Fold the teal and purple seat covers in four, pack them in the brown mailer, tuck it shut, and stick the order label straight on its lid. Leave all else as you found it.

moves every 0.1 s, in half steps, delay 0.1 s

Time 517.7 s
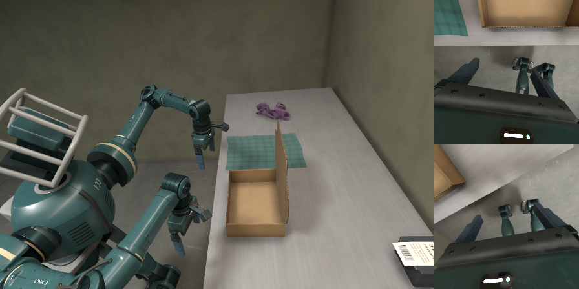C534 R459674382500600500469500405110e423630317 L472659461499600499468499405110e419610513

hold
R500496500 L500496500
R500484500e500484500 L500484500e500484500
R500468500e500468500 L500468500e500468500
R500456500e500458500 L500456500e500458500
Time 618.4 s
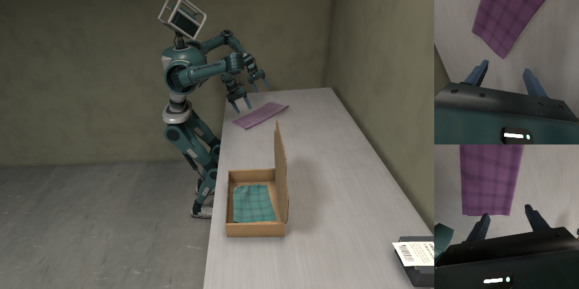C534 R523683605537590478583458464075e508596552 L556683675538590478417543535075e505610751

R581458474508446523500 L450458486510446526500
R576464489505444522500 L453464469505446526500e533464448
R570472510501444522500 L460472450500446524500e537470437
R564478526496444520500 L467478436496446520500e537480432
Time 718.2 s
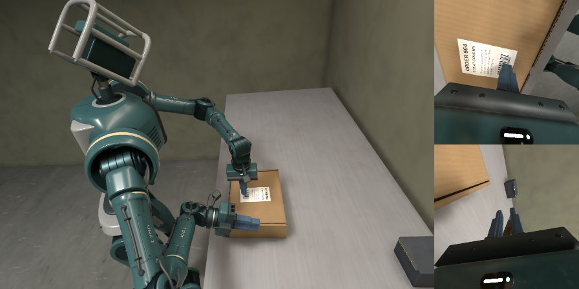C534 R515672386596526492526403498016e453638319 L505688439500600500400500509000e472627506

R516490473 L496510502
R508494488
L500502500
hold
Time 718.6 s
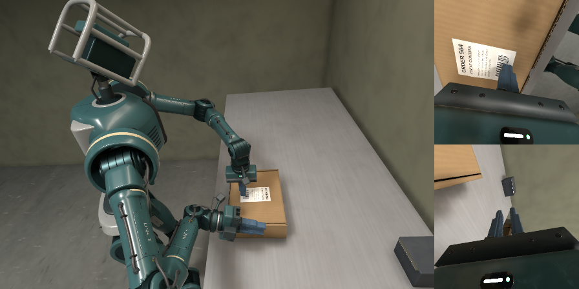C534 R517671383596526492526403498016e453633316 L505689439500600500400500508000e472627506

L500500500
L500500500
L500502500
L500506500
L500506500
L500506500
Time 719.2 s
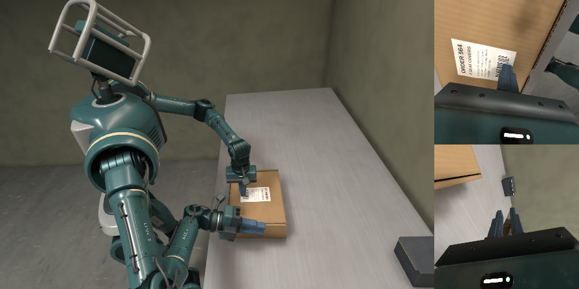C534 R517671383596526492526403498016e453633316 L505690439500600500400500508000e472628506

hold
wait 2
L500494500
L500482500
L500468500
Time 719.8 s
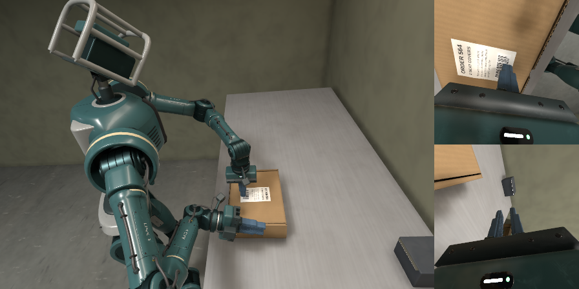C534 R517671383596526492526403498016e453633316 L505689439500600500400500508000e472627506

L500464500
L500476500
hold
hold
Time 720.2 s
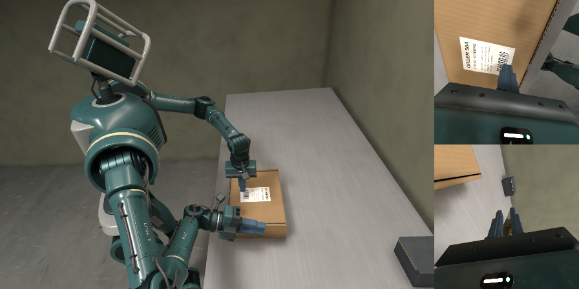C534 R517671383596526492526403498016e453633316 L505683439500600500400500508000e473625507

hold
R510494493500500500540 L505480526500500500540
R518488485500500500540 L510462555500500500540
R522482481500500500540 L512450574500498500540
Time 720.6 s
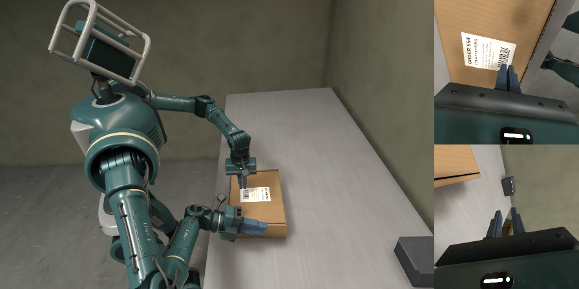C534 R519670381596526492526403498025e454633316 L505680443500600500400500509007e473624508

R524482480500500500540 L511446578500500500540
R526480479500500500540 L513442582500500500540
R526480479500500500533 L512442585501500502540
R526480479 L512442585501500502540e479462560
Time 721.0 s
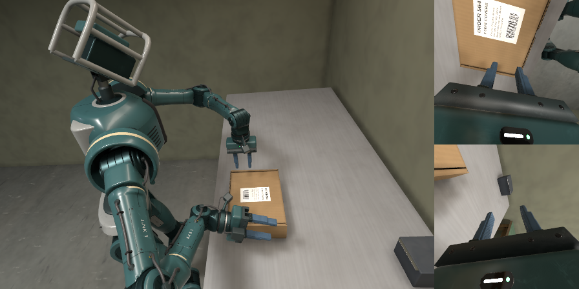C534 R524666377596526492526403498061e454626313 L508668460501600500400501508043e470618523

R526482479 L512444580500500500532
R524484480 L511450572
R519486485 L508456562
R515488489 L509466549
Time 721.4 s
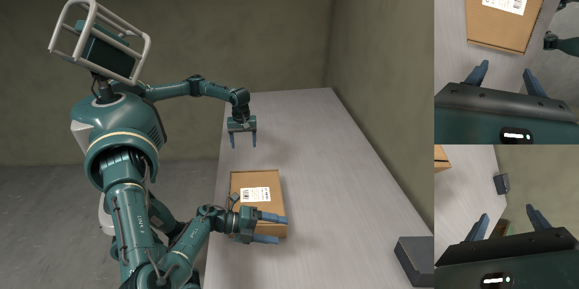C534 R530662373596526492526403498080e455619312 L510656477501600499400501508079e465611535

R511492491 L507476534
R506498493 L502488519
L501496506
R500500500
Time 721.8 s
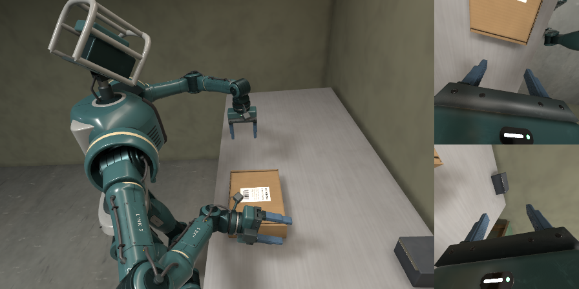C534 R532661371596526492526403498080e455617311 L511652483501600500400501509080e462608539

hold
hold
hold
hold
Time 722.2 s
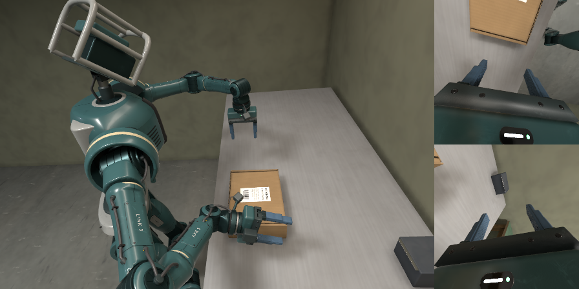C534 R532661371596526492526403498080e455617311 L511652483501600500400501508080e462608539

hold
hold
hold
hold
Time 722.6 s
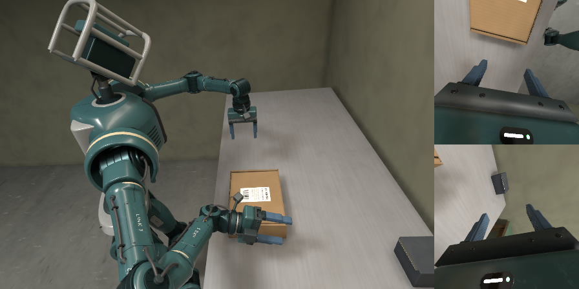C534 R532661371596526492526403498080e455617311 L511652483501600500400501508080e462608539

done
